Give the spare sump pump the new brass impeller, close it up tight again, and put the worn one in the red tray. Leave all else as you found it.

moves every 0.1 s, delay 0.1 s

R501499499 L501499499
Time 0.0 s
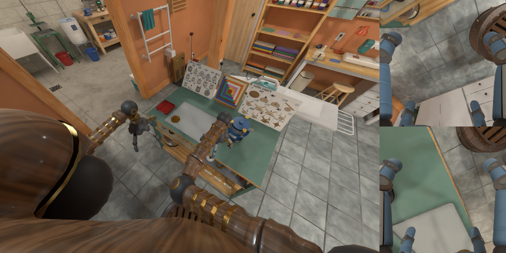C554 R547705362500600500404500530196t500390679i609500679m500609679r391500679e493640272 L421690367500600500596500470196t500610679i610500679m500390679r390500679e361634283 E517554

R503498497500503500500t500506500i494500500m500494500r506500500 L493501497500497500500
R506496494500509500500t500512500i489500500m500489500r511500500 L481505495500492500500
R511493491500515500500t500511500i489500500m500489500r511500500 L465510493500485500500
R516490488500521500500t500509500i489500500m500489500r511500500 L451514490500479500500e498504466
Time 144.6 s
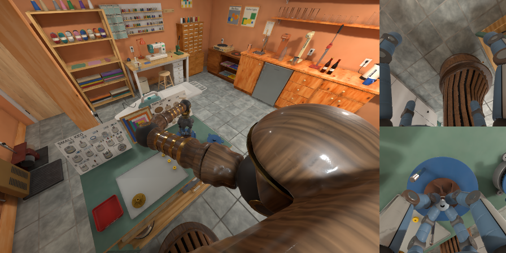C546 R492703431500600500572500431020t500480679i519500678m500520678r480499678e456603338 L383731151500600500424500566196t500610679i610500679m500390679r390500679e485646137 E464546

R502499499500453500500
R502499499500452500500e502510496
R502499499500452501500i477499486m501475485r526502485
R502499499500453501500
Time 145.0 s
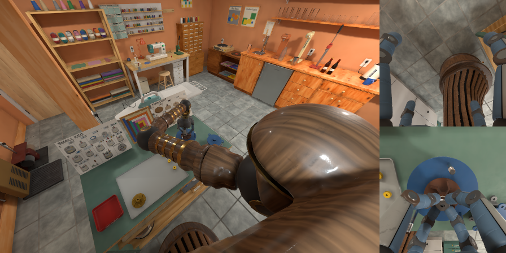C546 R492703431500600500600500497020t500480679i519500678m500520678r480499678e457607336 L383731151500600500424500566196t500610679i610500679m500390679r390500679e486646137 E464546

R502499499500453500500e504512497
R502499499500452500500
R502499499500451500500
R502499500500451500500i475499485r525501485e505513497
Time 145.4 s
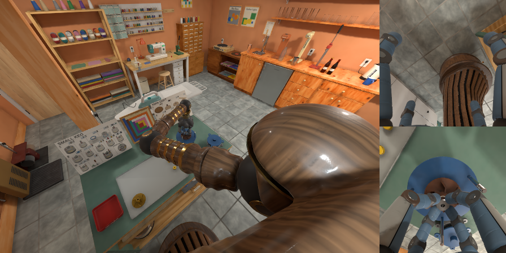C546 R492703431500600500577500564020t500481678i520500678m501520678r481500678e458613335 L383731151500600500424500566196t500610679i610500679m500390679r390500679e486646137 E464546

R502499500500451500500
R502499500500450500500e507513497
R502499499500450500500
R502499500500450500500
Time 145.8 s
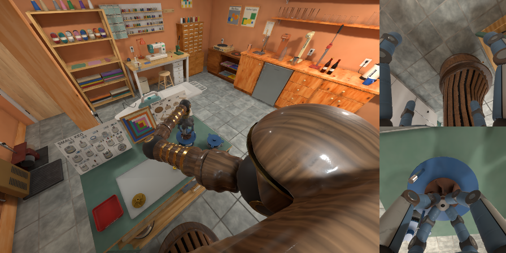C546 R492703431500600500511500599020t500481678i520500678m501520679r480500678e461619333 L383731151500600500424500566196t500610679i610500679m500390679r390500679e486646137 E464546

R502499500500450500500e508515498
R502499500500451501500
R502499500500451501500
R502499500500450500500e511515498
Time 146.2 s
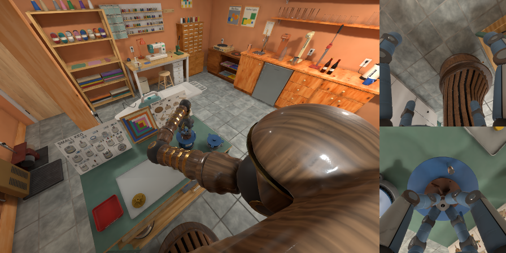C546 R492703431500600500440500580020t500481678i520500678m501520679r480500678e464626331 L383731151500600500425500566196t500610679i610500679m500390679r390500679e486646137 E464546

R502499499500450500500
R502499499500450500500e511515498
R502499499500450500500
R501499500500450500500e514515498
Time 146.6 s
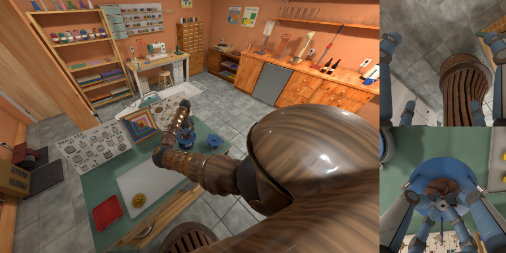C546 R492703431500600500401500516020t500481678i520500678m501520679r480500678e469633330 L383731151500600500425500566196t500610679i610500679m500390679r390500679e485646137 E464546

R501499499500449500500t500514492i480499488m499479488r520500488
R502499499500448500500t500506497i492500496m500492496r508500496e515515499
R502500500500451501500t500499500i501500500m500501500r500501500
R501500500500484501500m501501500r499500500
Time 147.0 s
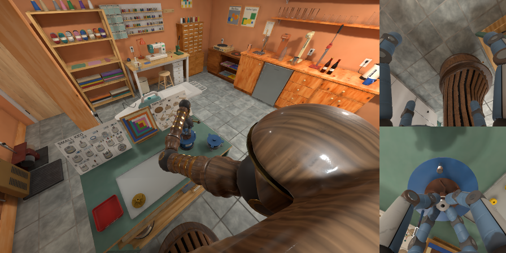C546 R492703431501600500419501442021t500480679i520501678m500521679r479500679e475640328 L383731151500600500424500566196t500610679i610500679m500390679r390500679e485646137 E464546

R501500499500525500500t500498500i502499500m501501500r499500500e491491501
R501500499500547500500t500498499i502500499m500502499r499500499
R501499499500553500500t500495499i505500500m500505499r496500499e484483503
R501499500500552500500t500493499i507500500m499507499r493499499
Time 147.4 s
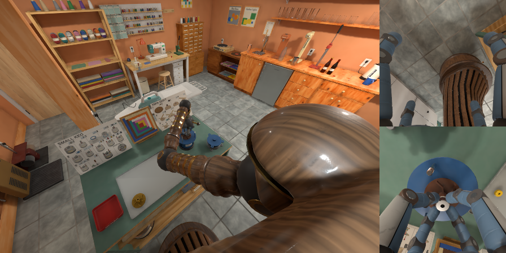C546 R492703431500600500403500475027t500477678i523500678m501523679r477501679e474639329 L383731151500600500424500566196t500610679i610500679m500390679r390500679e485646137 E464546

R501499500500550500500t500494501i506500501m499506500e486482504
R501499500500550499500t500497501i503500501m499503501r497500501
R500499499500550499500e488483504
R501499499500550500500
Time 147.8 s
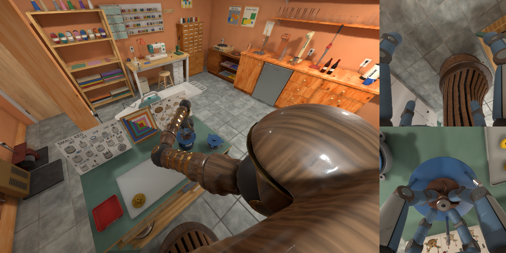C546 R492703431500600500414500550039t500471679i529500679m500530679r471500679e468631330 L383731151500600500424500566196t500610679i610500679m500390679r390500679e485646137 E464546

R501499500500549500500m500499500e490483505
R501500500500549500500
R501499500500550500500e491483505
R502499499500550500500
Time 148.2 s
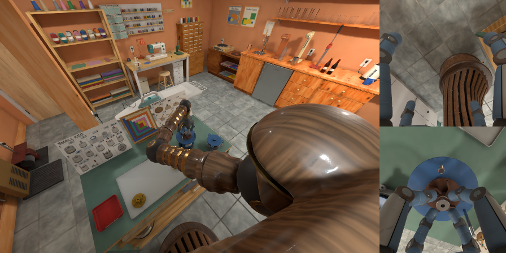C546 R492703431500600500472500596039t500471679i529500679m500529679r471500679e463624332 L383731151500600500424500566196t500610679i610500679m500390679r390500679e485646137 E464546

R501499499500549500500
R501499500500549500500e494484505
R501499500500550500500
R501499500500550500500e494484505
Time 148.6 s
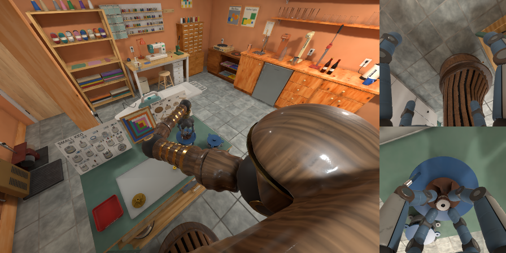C546 R492703431499600500546500589039t500471679i529500679m500529679r471500679e460617334 L383731151500600500424500566196t500610679i610500679m500390679r390500679e485646137 E464546

R501499499500549500500
R501499499500548500500
R501499500500547500500e497487505
R501499500500547500500
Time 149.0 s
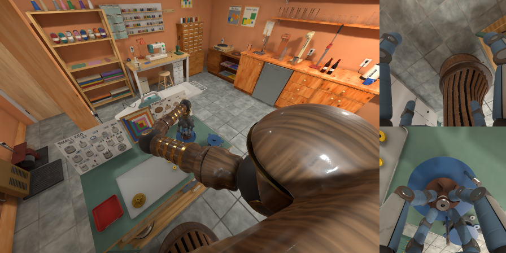C546 R492703431500600500594500534039t500471679i529500679m500529679r471500679e458611335 L383731151500600500424500566196t500610679i610500679m500390679r390500679e485646137 E464546

R501499500500548500500e497487505
R502500499500548500500
R501499499500547500500e498487505
R501500499500547500500e498482508
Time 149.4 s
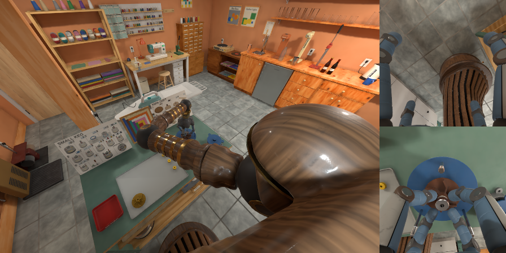C546 R492703431500600500593501462038t500471679i529500679m500529679r471500679e456605337 L383731151500600500424500566196t500610679i610500679m500390679r390500679e485646137 E464546

R500499500500547500500
R501499499500547500500e499489505
R501499499500548499500
R501499500500548499500t500503500i498500500m500497500r503500500e500490505
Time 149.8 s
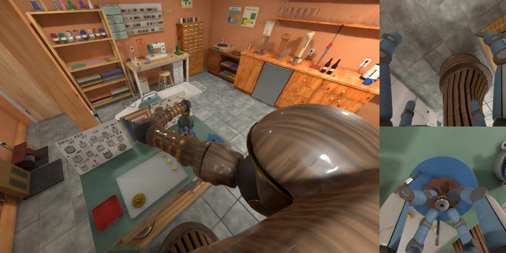C546 R492703431500600500544500410038t500471679i529500679m500529679r471500679e455599340 L383731151500600500424500566196t500610679i610500679m500390679r390500679e485646137 E464546

R501500500500547500500t500508500i492500500m500492500r509500500e501475512
R501499500500547500500t500507500i494500500m500494500r506500500e501472512
R501498500500535500500t500506497i491500496m500491496r509500496
R502500499500515500500t500502500i497500500m500497500r504500500
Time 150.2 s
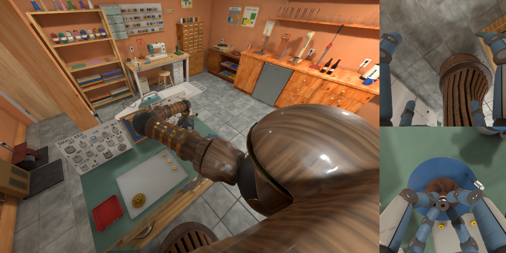C546 R492703431500600500475500403026t500478679i523500679m500523679r477500679e455590343 L383731151500600500424500566196t500610679i610500679m500390679r390500679e485646137 E464546

Rt500499500i496500500m500500501r501500499
Rt500505498i494500497m500493497r509499496
Rt500512493i484500490m500482489r519499489
R501499500500487500500t500515491i480500487m500478486r524499486
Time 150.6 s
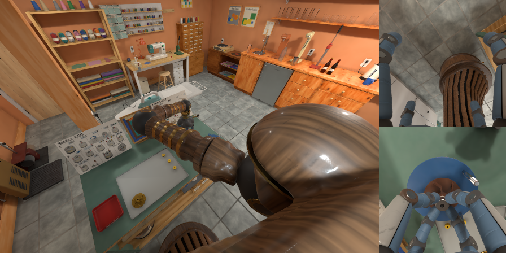C546 R492703431500600500469500405023t500479678i520500678m500521679r478500679e455590344 L383731151500600500424500566196t500610679i610500679m500390679r390500679e486646137 E464546

R501499500500468500500t500513493i483500490m500482489r520500488e500519493
R501498500500456500500t500510495i486500492m500485491r518500490e500527489
R501498499500452500500t500509496i487499493m500486492r516500491
R501498499500452500500
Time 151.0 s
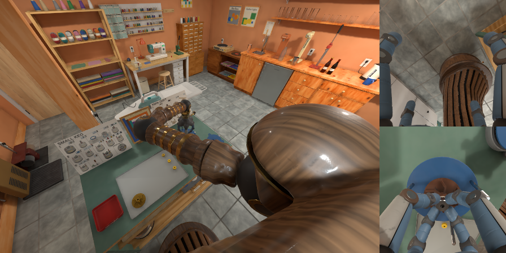C546 R492703431500600500518500402021t500480678i519500677m499520678r479500678e455596341 L383731151500600500424500566196t500610679i610500679m500390679r390500679e486646137 E464546

R501498499500453501500i488499493m501487493r515501492e501508497
R501498499500453501500t500509495m501488493
R501498499500452500500e502508498
R501498499500452500500i488499494m500488494
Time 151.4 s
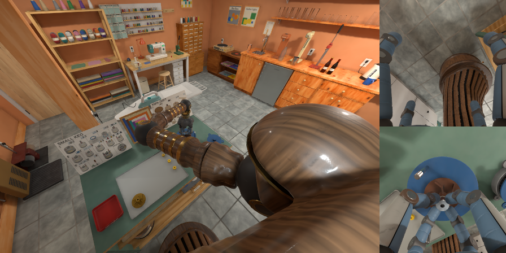C546 R492703431500600500579500439021t500479678i520500677m500520678r480500678e455601339 L383731151500600500424500566196t500610679i610500679m500390679r390500679e485646136 E464546

R501498499500453500500i488500494r514501493e502509498
R502498499500453500500t500508496
R502498499500452500500e502509497
R502499499500452500500
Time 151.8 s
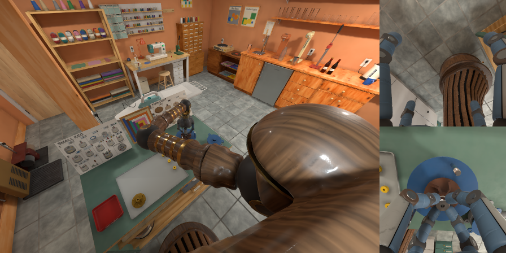C546 R492703431500600500600500507021t500480678i520500678m500520678r480500678e456605337 L383731151500600500424500566196t500610679i610500679m500390679r390500679e486646137 E464546

R502499499500452500500
R502498499500453501500e504511498
R502499499500453501500
R502499499500452500500e505512498
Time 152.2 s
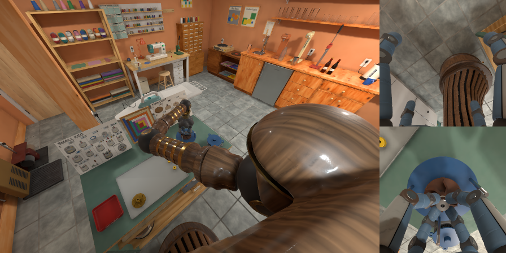C546 R492703431500600500570500572021t500480678i520500678m500520678r480500678e457610335 L383731151500600500424500566196t500610679i610500679m500390679r390500679e486646137 E464546

R502498499500451500500
R502499499500451500500
R502499499500450500500e506514497
R502498499500450500500
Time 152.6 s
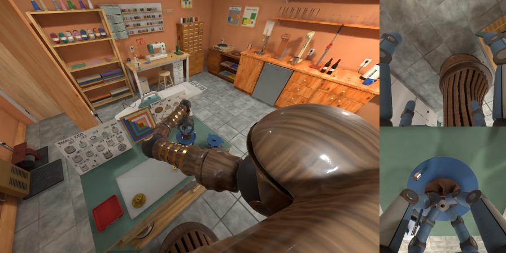C546 R492703431500600500502500600021t500480678i520500678m500520678r480501678e460617333 L383731151500600500424500566196t500610679i610500679m500390679r390500679e486646137 E464546

R502499500500451500500e507513498
R502499500500451500500
R502498500500450500500
R502499499500450500500e510516497
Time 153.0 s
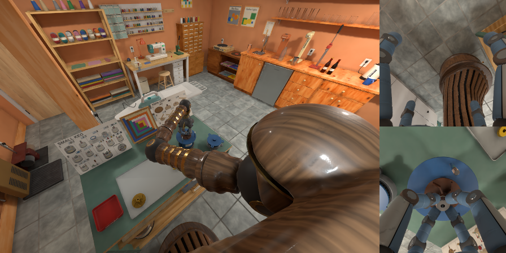C546 R492703431500600500433500574021t500480678i520500678m500520678r480500678e463623332 L383731151500600500424500566196t500610679i610500679m500390679r390500679e486646137 E464546

R502499500500450500500
R502498500500451500500e510514498
R502499499500451501500
R502499500500450501500e512515499
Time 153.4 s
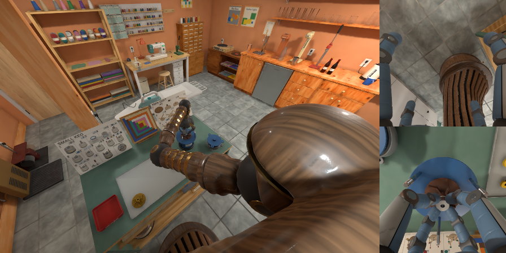C546 R492703431501600500400501507021t500480678i520500678m500520678r480500679e467630330 L383731151500600500424500566196t500610679i610500679m500390679r390500679e485646137 E464546

R502498500500450500500t500504498i493499496m499492496r508500496
R502499499500449500500t500501499i499500499m500499499r501500499e514515498
R502499500500461500500t500499500i501500500m500501500r499500500
R501499500500501501500t500498500i502500500m501501500r499500500
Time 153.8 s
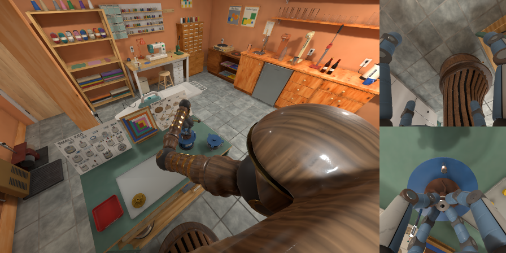C546 R492703431501600500422501437023t500479678i521501678m499521678r478500679e473637329 L383731151500600500424500566196t500610679i610500679m500390679r390500679e485646137 E464546

R501499499500537501500t500498500i502500500m501501500r499500500e489488502
R501499499500550500500t500497500i503500500m500502500r498500500
R501499500500550499500t500495500i505500500m499505499r494500499e486482504
R501500500500550500500m499506499r494499499
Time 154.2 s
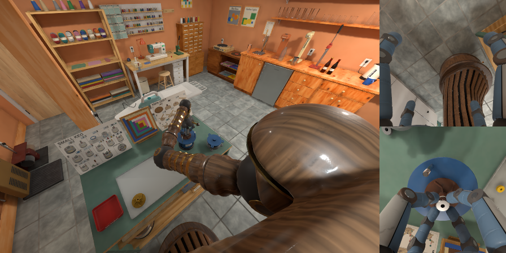C546 R492703431500600500402500482029t500476678i523501678m500524679r476501679e470634330 L383731151500600500424500566196t500610679i610500679m500390679r390500679e485646137 E464546

R501499499500550500500t500496501i504500501m500505500r496500500e488482504
R501499499500550499500m500502501
R500499500500549500500e490483505
R501500500500549500500
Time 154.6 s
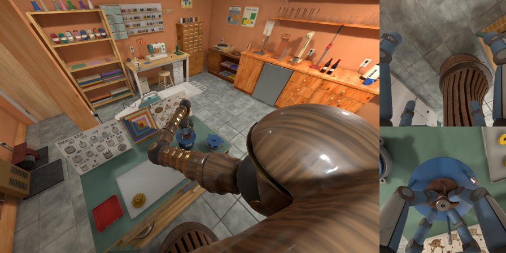C546 R492703431500600500417500555038t500472679i528501678m500529679r471500679e465627331 L383731151500600500424500566196t500610679i610500679m500390679r390500679e485646137 E464546

R501499500500550500500e492484505
R501499500500550500500
R501499499500549500500e493484505
R502499499500549500500i501499500
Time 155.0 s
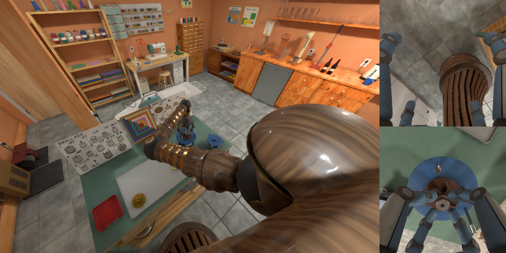C546 R492703431500600500478500598038t500472679i528501679m500529679r471500679e461620333 L383731151500600500424500566196t500610679i610500679m500390679r390500679e485646137 E464546

R501499500500550500500e494484506
R501500499500550500500
R501499500500548500500
R502499500500547500500e497486506
